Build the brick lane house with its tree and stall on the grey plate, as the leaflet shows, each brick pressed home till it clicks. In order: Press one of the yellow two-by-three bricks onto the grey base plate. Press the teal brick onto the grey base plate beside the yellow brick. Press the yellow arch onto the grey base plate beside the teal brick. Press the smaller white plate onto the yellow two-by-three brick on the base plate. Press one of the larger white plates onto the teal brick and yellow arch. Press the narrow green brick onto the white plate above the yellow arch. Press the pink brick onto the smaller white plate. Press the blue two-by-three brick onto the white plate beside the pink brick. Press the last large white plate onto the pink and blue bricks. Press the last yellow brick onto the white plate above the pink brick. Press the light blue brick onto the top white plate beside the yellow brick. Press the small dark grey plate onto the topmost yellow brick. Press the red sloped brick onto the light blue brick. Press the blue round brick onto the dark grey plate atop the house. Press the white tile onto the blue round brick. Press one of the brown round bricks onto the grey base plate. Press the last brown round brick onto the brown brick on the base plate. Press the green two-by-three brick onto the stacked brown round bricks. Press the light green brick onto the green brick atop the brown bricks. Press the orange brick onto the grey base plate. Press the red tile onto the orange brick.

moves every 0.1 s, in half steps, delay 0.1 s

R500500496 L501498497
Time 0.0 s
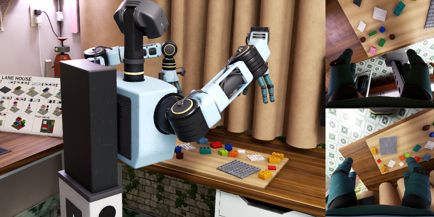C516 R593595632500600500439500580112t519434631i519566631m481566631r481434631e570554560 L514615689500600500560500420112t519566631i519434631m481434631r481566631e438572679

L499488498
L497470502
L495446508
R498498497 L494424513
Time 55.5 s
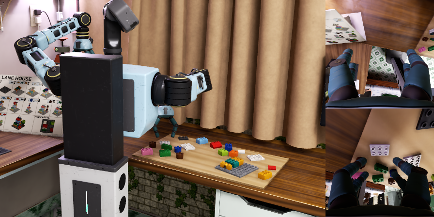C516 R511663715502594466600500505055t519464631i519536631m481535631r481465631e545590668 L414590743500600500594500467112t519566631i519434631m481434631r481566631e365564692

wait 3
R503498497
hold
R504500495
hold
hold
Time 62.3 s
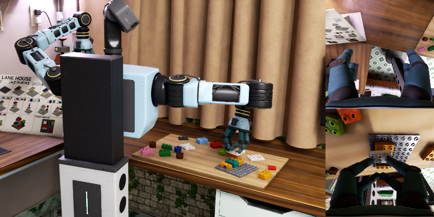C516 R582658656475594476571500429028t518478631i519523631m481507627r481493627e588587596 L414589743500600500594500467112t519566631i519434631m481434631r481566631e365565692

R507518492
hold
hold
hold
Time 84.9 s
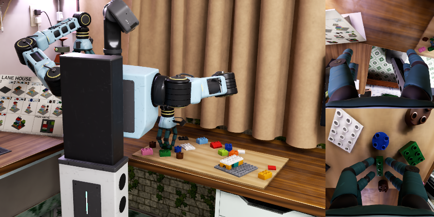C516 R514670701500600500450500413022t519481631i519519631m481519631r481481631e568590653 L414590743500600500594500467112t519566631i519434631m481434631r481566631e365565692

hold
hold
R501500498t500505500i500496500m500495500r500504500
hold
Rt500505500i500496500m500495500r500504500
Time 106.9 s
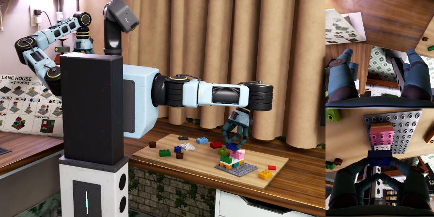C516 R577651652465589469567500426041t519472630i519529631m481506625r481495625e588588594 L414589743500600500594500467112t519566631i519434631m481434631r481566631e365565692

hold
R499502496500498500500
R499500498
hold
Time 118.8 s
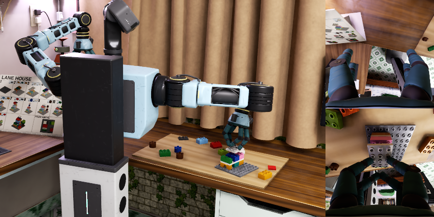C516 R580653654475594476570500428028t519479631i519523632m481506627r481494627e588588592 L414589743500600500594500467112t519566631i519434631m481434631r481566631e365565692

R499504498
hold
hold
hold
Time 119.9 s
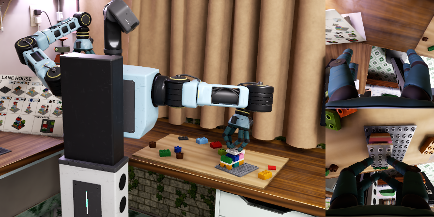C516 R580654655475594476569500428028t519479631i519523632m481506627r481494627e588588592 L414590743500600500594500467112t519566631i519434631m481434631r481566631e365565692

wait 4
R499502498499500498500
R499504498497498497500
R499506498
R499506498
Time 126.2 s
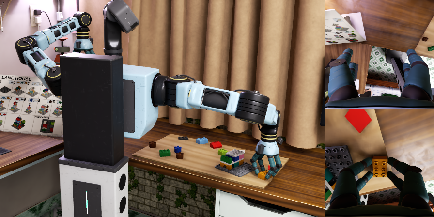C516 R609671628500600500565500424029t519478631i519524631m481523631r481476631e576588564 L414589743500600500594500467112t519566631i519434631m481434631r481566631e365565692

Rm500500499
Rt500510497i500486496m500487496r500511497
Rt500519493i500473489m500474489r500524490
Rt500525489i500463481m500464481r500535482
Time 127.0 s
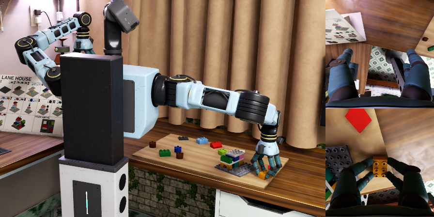C516 R609671628500600500565500424025t519480630i519521631m481521631r481479630e576589564 L414589743500600500594500467112t519566631i519434631m481434631r481566631e365565692

R487436515500476500500e494504492
R476420530500452500500
R462420549500424500500
R453428563500404500500
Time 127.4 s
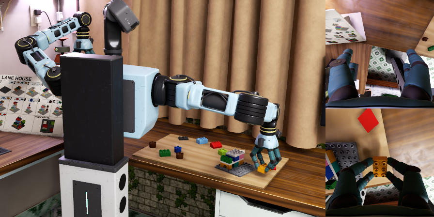C516 R607661631500600501575500434025t519480630i519521631m481521631r481479630e575589563 L414589743500600500594500467112t519566631i519434631m481434631r481566631e365565692

R447444572500392500500
R443456577500386500500e529500549
R441466576500382500500
R442474574500382500500
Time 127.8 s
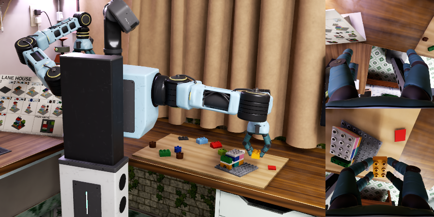C516 R598652644500600500600500493025t519480630i519521631m481521631r481479630e580588570 L414590743500600500594500467112t519566631i519434631m481434631r481566631e365565692

R445482571500388500500
R449490566500398500500
R455498559500410500500
R462506549499424502500
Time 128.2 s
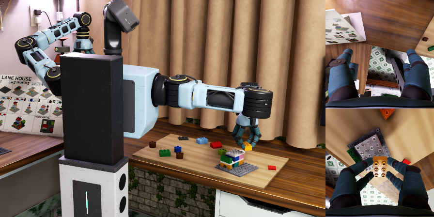C516 R590650654500600500590500544025t519480630i519521631m481521631r481479630e584587579 L414590743500600500594500467112t519566631i519434631m481434631r481566631e365565692

R472518535501446502500
R483526520502466501500
R491522510
hold
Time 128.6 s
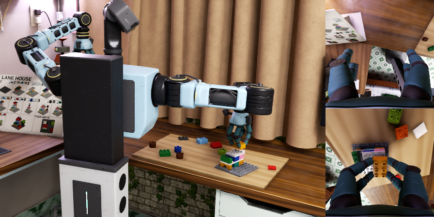C516 R586653659500600500573500568025t519480630i519521631m481521631r481479630e586587584 L414590743500600500594500467112t519566631i519434631m481434631r481566631e365565692

R498504499500498500500
hold
hold
hold
hold
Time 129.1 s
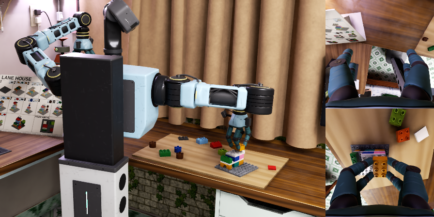C516 R586654660500600500572500569025t519480630i519521631m481521631r481479630e586587584 L414590743500600500594500467112t519566631i519434631m481434631r481566631e365565692

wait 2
R498502499500498500500
R496504501500494500500
R496508501
R498508499
R499510498
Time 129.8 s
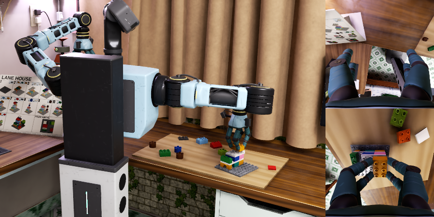C516 R586655660500600500570500571025t519480630i519521631m481521631r481479630e586587584 L414590743500600500594500467112t519566631i519434631m481434631r481566631e365565692

R499510498
R499514498
R498518499
R498522499
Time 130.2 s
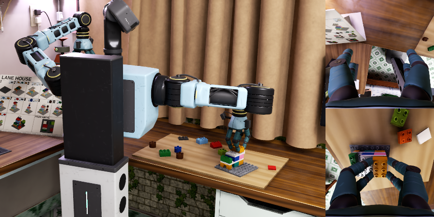C516 R586656660500600500570500571025t519480630i519521631m481521631r481479630e586587585 L414589743500600500594500467112t519566631i519434631m481434631r481566631e365565692

R499528498
hold
R501522498
hold
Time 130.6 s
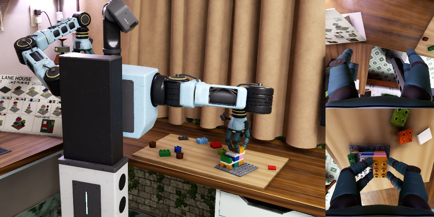C516 R586657660501600500570499571025t519480630i519521631m481521631r481480630e586587585 L413590743500600500594500467112t519566631i519434631m481434631r481566631e365565692

Rt500522490i500466482r500532484
Rt500523490i500465482m500466482
hold
R501520498t500518494i500472488m500473488r500526489
R501510498t500506498i500490497m500490497r500509497
R501498498t500499500i500501500m500501500r500499500
R501494498t500497500i500503500m500503500r500497500
R498488499t500495500i500505500m500505500r500495500
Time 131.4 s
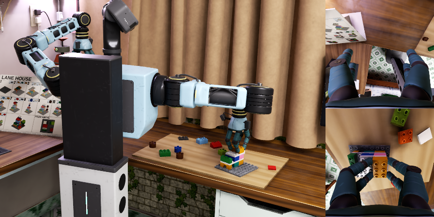C516 R586657660500600500570500571028t519478630i519523631m481522631r481478630e586587585 L414590743500600500594500467112t519566631i519434631m481434631r481566631e365565692

R495474503t500486500i500513500m500514500r500487500
R490458514501502498500t500487501r500487501
R476450543501506498500t500491501i500508500m500509500r500491501
R463450579500512500500m500503500
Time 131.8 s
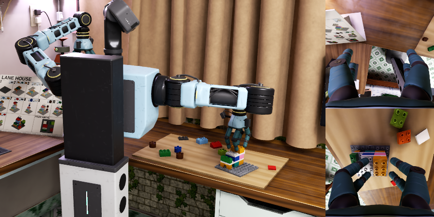C516 R585653661500600500570500571052t519466631i519534631m481534631r481466631e586587586 L414589743500600500594500467112t519566631i519434631m481434631r481566631e365565692

R447462613500516500500r500499500e518488618 Le500500500
R436474635500520500500e512486646
R430488648500520500500e500484659
R426498653502522501500
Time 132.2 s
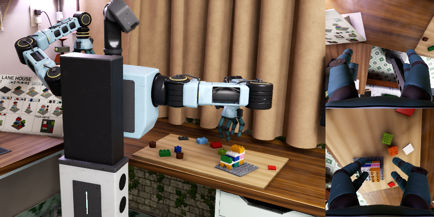C516 R578647678500600499576500565055t519464631i519535631m481535631r481464631e589585606 L414590743500600500594500467112t519566631i519434631m481434631r481566631e365565692

R426512653502522499500
R425524651502520499500
R430540640502520499500
R437550625504518499500
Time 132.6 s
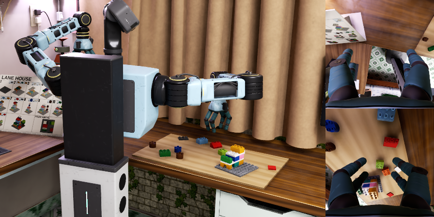C516 R566649702500600498583501555055t519464631i519535631m481535631r481464631e583585632 L414589743500600500594500467112t519566631i519434631m481434631r481566631e365565692

R451562600504514499500
R463568572504510499500
R479568542
R490558520
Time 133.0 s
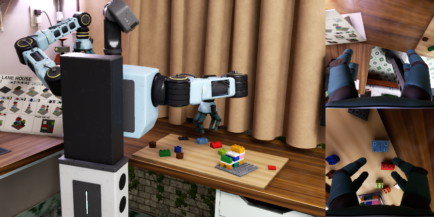C516 R559659718500600499587501549055t519464631i519535631m481535631r481464631e575590645 L414590743500600500594500467112t519566631i519434631m481434631r481566631e365565692

R498540506
hold
hold
hold
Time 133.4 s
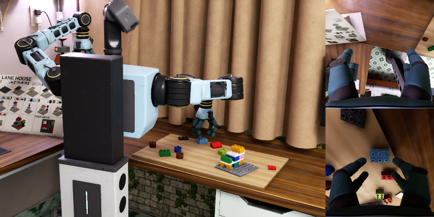C516 R558665720500600500588500548055t519464631i519535631m481535631r481464631e574592647 L414590743500600500594500467112t519566631i519434631m481434631r481566631e365565692

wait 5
R501500496
hold
hold
hold
R501510498
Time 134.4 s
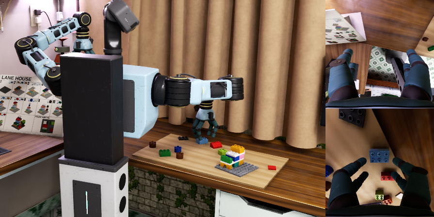C516 R558665719500600500588500548055t519464631i519535631m481535631r481464631e574592646 L414590743500600500594500467112t519566631i519434631m481434631r481566631e365565692

R499520498
R499528498
R499528498
R501522498
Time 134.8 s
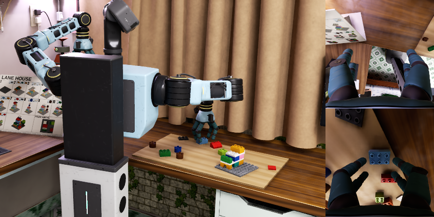C516 R558669719500600500588500548055t519464631i519535631m481535631r481464631e573594647 L414590743500600500594500467112t519566631i519434631m481434631r481566631e365565692

R501514498
R501508498
hold
hold
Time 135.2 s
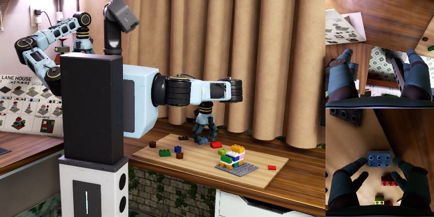C516 R558671719500600500588500548055t519464631i519535631m481535631r481464631e573595647 L414590743500600500594500467112t519566631i519434631m481434631r481566631e365565692

hold
Rt500506500i500494500m500494500r500506500
Rt500512500i500488500m500488500r500512500
Rt500512500i500488500m500488500r500512500
Rt500502500i500497500m500497500r500503500
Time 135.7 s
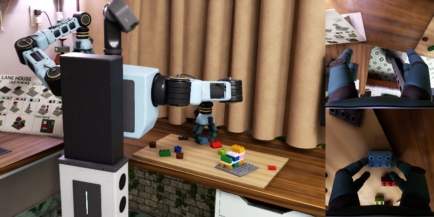C516 R558671720500600500588500548044t519471632i519530631m481526631r481473631e573595647 L414590743500600500594500467112t519566631i519434631m481434631r481566631e365565692

Rt500509497i500482495m500487496r500513496
Rt500519494i500468489m500475490r500525490
R499496498t500524491i500462484m500469486r500531486
R499480498m500479490r500521490
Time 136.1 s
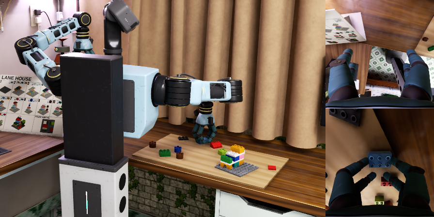C516 R558671720500600500588500548041t519472631i519529631m481506624r481494624e573595647 L414590743500600500594500467112t519566631i519434631m481434631r481566631e365565692

R500460492500504500500t500528490i500459482m500486493r500514493
R506436473500514500500t500527491m500487494
R514418448500526500500e537458453
R522414415500544500500e554456420
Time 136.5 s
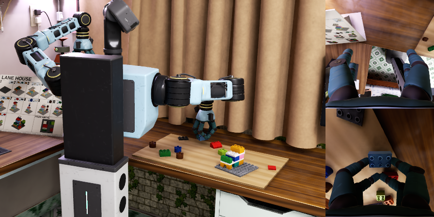C516 R559661715501600500591499541041t519472630i519529631m481505625r481494625e576591643 L414590743500600500594500467112t519566631i519434631m481434631r481566631e365565692

R531418386499560502500e562460393
R535432364499572502500t500526491i500460483m500488493r500512493e558472373
R538444355498578501500e550482363
R538456348498580501500t500525492i500461484m500489494r500512494e536488354
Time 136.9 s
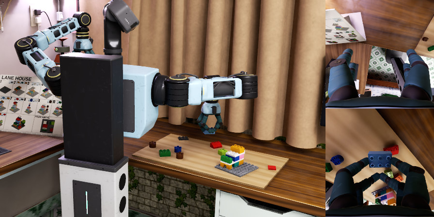C516 R564651698500600501599500510041t519472630i519529631m481505625r481494625e586586625 L414590743500600500594500467112t519566631i519434631m481434631r481566631e365565692

R539464347498582501500
R537472346498582501500
R537478346498582501500
R536484354498578501500
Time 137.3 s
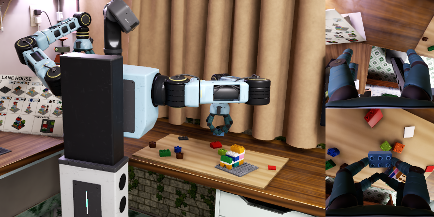C516 R570646675500600502595500467041t519472630i519529631m481505625r481494625e589585600 L414590743500600500594500467112t519566631i519434631m481434631r481566631e365565692

R533490366498572501500t500524492i500462484m500490494r500511494
R527498383496562501500t500524493m500490495
R524506401496552501500i500463485
R517516430496538501500
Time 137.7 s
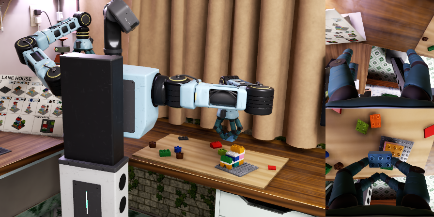C516 R575646654500600501575501434041t519472631i519529631m481505625r481494625e584587579 L414589743500600500594500467112t519566631i519434631m481434631r481566631e365565692

R512524455498524499500
R505522476t500523493m500491495r500509495
Ri500464486
hold
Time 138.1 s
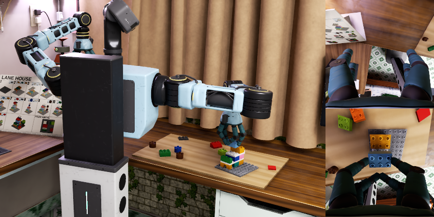C516 R576649651500600500570500429041t519472631i519530631m481505625r481494625e582587574 L414590743500600500594500467112t519566631i519434631m481434631r481566631e365565692

hold
Rt500522494m500492496r500508496
Ri500465487
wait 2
Ri500466487m500493496
R498500499
Rt500521494r500507497
hold
R498498499
hold
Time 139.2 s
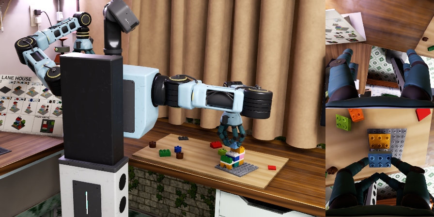C516 R576649651500600500570500429041t519472631i519529631m481506625r481494626e582587574 L414590743500600500594500467112t519566631i519434631m481434631r481566631e365565692

hold
Ri500467488m500494497
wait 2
R500502500498500499500
R500506500
R500516500
R500524500
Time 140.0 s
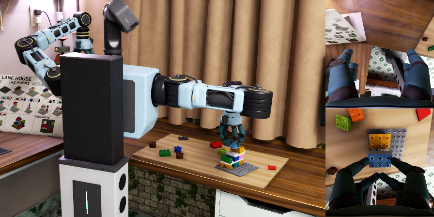C516 R576650651501600499570499429041t519472631i519530631m481506625r481494626e582587575 L414590743500600500594500467112t519566631i519434631m481434631r481566631e365565692

R500526500
R500524500
R500518500
R500514500
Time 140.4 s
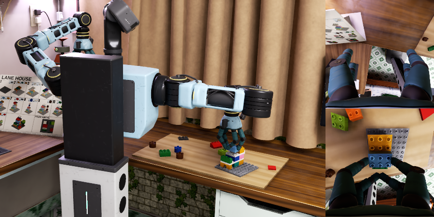C516 R577654651501600499570499429041t519472631i519530631m481506625r481494626e583587576 L414590743500600500594500467112t519566631i519434631m481434631r481566631e365565692

R500512500
R499510498
R499508498
hold
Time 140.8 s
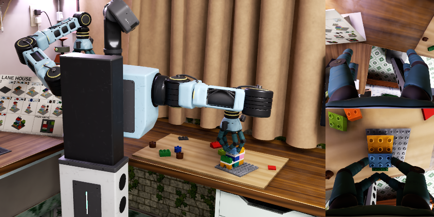C516 R577656651501600499570499429041t519472631i519530631m481506625r481494626e583587576 L414590743500600500594500467112t519566631i519434631m481434631r481566631e365565692

hold
hold
R500496500
R501494498
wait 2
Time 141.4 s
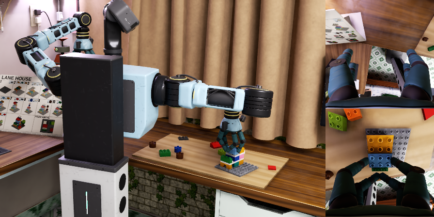C516 R577655651501600499570499429041t519472631i519530631m481506625r481494626e583587576 L414590743500600500594500467112t519566631i519434631m481434631r481566631e365565692

R498498499
R498502499
R498506499
hold
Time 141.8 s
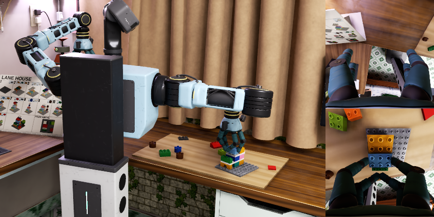C516 R577656651501600499570499429041t519472631i519530631m481506625r481494626e583587576 L414590743500600500594500467112t519566631i519434631m481434631r481566631e365565692

hold
hold
R499496498500502500500
R501492498
hold
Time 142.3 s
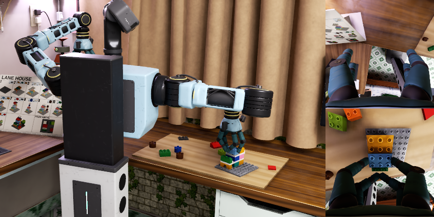C516 R577656651501600499570499428041t519472631i519530631m481506625r481494626e583587576 L414590743500600500594500467112t519566631i519434631m481434631r481566631e365565692

Rt499520495i501467488r500506497
R498500499i501467488
R498504499t500520494i501467488
R498506499i501467488
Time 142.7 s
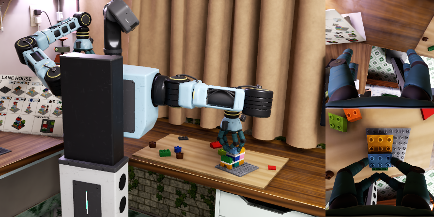C516 R577655651501600499570499428041t518472631i519529631m481506625r481494626e583587576 L414589743500600500594500467112t519566631i519434631m481434631r481566631e365565692

R501506498i501468488m500495497
Ri501468488
Ri501467488
Ri501467488m500494497
Rt500521494i501467487r500507496
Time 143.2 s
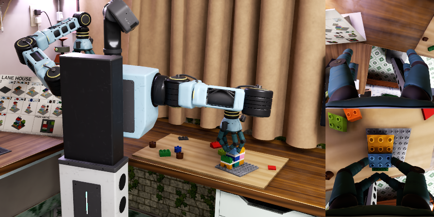C516 R577656651501600500570499428041t519472631i519529631m481506625r481494625e583587576 L414590743500600500594500467112t519566631i519434631m481434631r481566631e365565692

Ri501467487
Ri501467487
R501502498i501466488m500493497
R501498498498502499500i501466487
R502494499i501466487
Ri501466487
R501496498500502500500i501467487
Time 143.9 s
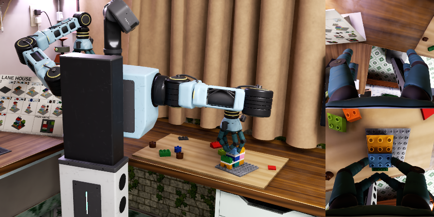C516 R577655651501600499569498428041t519472631i519529631m481506625r481494625e583587577 L414590743500600500594500467112t519566631i519434631m481434631r481566631e365565692

R499500498i501467488r500506497
R499504498i501467488m500494497
R498510499i501467488
R500516500t500520494i501467488
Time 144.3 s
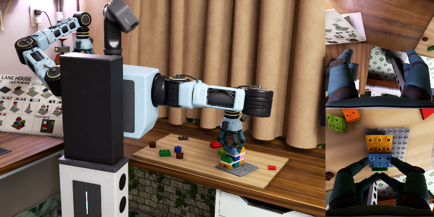C516 R577656651501600499569498427041t519472631i519530631m481506625r481494625e583587577 L414589743500600500594500467112t519566631i519434631m481434631r481566631e365565692

R498520499499500502500i501467488
R501524498i501467488
Ri501466488
R501520498i501466487m500493496r500507496
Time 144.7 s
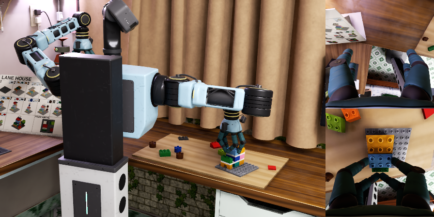C516 R577657651501600499569499427041t519473631i519530631m481506625r481494625e583587577 L414590743500600500594500467112t519566631i519434631m481434631r481566631e365565692

Rt500521493i500466488
hold
hold
R501504496t500511498i500481496m500496498r500504498
R501494496t500500501i500499500m500500501r500500501
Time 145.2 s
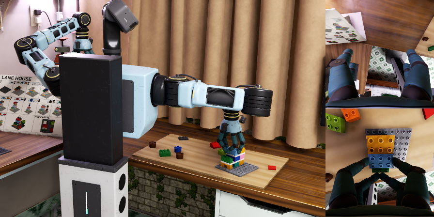C516 R577657651502600499569498427042t519473630i519531631m481506625r481494625e583587577 L414590743500600500594500467112t519566631i519434631m481434631r481566631e365565692

R501490498499500502500t500498500i500502500m500502500r500498500
R501486498t500496500i500504500m500504500r500496500
R499470498t500490500i500509500m500518503r500483503e495504494
R495454503499504502500t500489500i500509500m500523504r500478504e499504502
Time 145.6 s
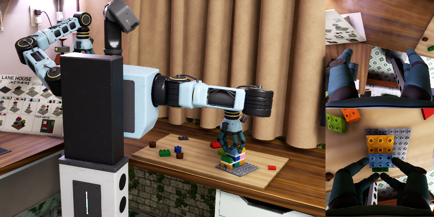C516 R577654651501600499569499427055t519465631i519537631m481516627r481484628e583587576 L414589743500600500594500467112t519566631i519434631m481434631r481566631e365565692

R481454534497526503500t500495500i500504500m500521504r500479504
R464462569496550507500t500501500i500497500m500514502r500486502
R449476604493572510500m500508501r500491501
R439484624494586513500m500505501r500495501
